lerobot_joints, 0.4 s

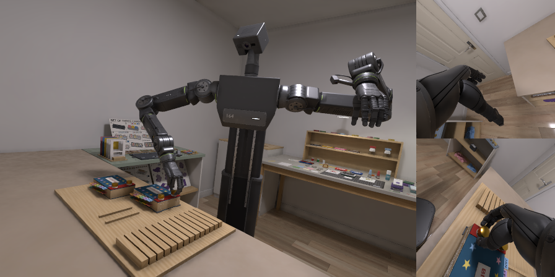R joints 18 73 -64 122 53 -28 -8, 320 -217 75, -1 -2 -100, 52 86 -3, 25, tips 12 21 104, 20 58 105, 5 60 106, -8 36 50, -18 34 44. L joints -49 82 72 133 80 -80 36, 396 360 419, 0 0 -100, -100 0 0, 81, tips 13 10 103, 18 -89 104, 3 -90 105, -11 -90 102, -24 -88 86. Torso joints 845. Base. Camera 1102 124 400, -95 -27 -12, -29 95 10
{"right_j1.pos": 17.6, "right_j2.pos": 73.1, "right_j3.pos": -64.4, "right_j4.pos": 122.1, "right_j5.pos": 53.0, "right_j6.pos": -28.5, "right_j7.pos": -8.3, "right_grip.pos": 31, "right_thumb_x.pos": 11.6, "right_thumb_y.pos": 21.1, "right_thumb_z.pos": 104.4, "right_index_x.pos": 19.8, "right_index_y.pos": 57.9, "right_index_z.pos": 105.2, "right_middle_x.pos": 5.1, "right_middle_y.pos": 59.8, "right_middle_z.pos": 105.6, "right_ring_x.pos": -8.3, "right_ring_y.pos": 35.8, "right_ring_z.pos": 49.7, "right_little_x.pos": -17.9, "right_little_y.pos": 33.6, "right_little_z.pos": 44.1, "left_j1.pos": -48.5, "left_j2.pos": 82.5, "left_j3.pos": 71.7, "left_j4.pos": 132.7, "left_j5.pos": 80.1, "left_j6.pos": -80.3, "left_j7.pos": 36.1, "left_grip.pos": 100, "left_thumb_x.pos": 12.6, "left_thumb_y.pos": 10.4, "left_thumb_z.pos": 103.3, "left_index_x.pos": 17.7, "left_index_y.pos": -89.1, "left_index_z.pos": 104.2, "left_middle_x.pos": 3.4, "left_middle_y.pos": -89.6, "left_middle_z.pos": 105.2, "left_ring_x.pos": -10.5, "left_ring_y.pos": -90.1, "left_ring_z.pos": 102.1, "left_little_x.pos": -23.6, "left_little_y.pos": -87.9, "left_little_z.pos": 85.7, "t1.pos": 845.5, "forward.pos": 0.0, "left.pos": 0.0, "turn_left.pos": 0.0}

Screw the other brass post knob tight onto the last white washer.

{"right_j1.pos": 36.8, "right_j2.pos": 63.8, "right_j3.pos": -72.7, "right_j4.pos": 107.2, "right_j5.pos": 98.2, "right_j6.pos": -59.2, "right_j7.pos": -86.8, "right_grip.pos": 30, "right_thumb_x.pos": 12.3, "right_thumb_y.pos": 22.3, "right_thumb_z.pos": 104.4, "right_index_x.pos": 20.7, "right_index_y.pos": 57.3, "right_index_z.pos": 105.1, "right_middle_x.pos": 5.1, "right_middle_y.pos": 58.2, "right_middle_z.pos": 105.1, "right_ring_x.pos": -8.3, "right_ring_y.pos": 34.2, "right_ring_z.pos": 53.2, "right_little_x.pos": -17.8, "right_little_y.pos": 33.0, "right_little_z.pos": 47.8, "left_j1.pos": -48.4, "left_j2.pos": 82.5, "left_j3.pos": 71.8, "left_j4.pos": 132.6, "left_j5.pos": 80.3, "left_j6.pos": -80.4, "left_j7.pos": 36.0, "left_grip.pos": 100, "left_thumb_x.pos": 12.6, "left_thumb_y.pos": 10.4, "left_thumb_z.pos": 103.3, "left_index_x.pos": 17.7, "left_index_y.pos": -89.1, "left_index_z.pos": 104.2, "left_middle_x.pos": 3.4, "left_middle_y.pos": -89.6, "left_middle_z.pos": 105.2, "left_ring_x.pos": -10.5, "left_ring_y.pos": -90.1, "left_ring_z.pos": 102.1, "left_little_x.pos": -23.6, "left_little_y.pos": -87.9, "left_little_z.pos": 85.7, "t1.pos": 844.4, "forward.pos": 0.0, "left.pos": 0.0, "turn_left.pos": 0.0}
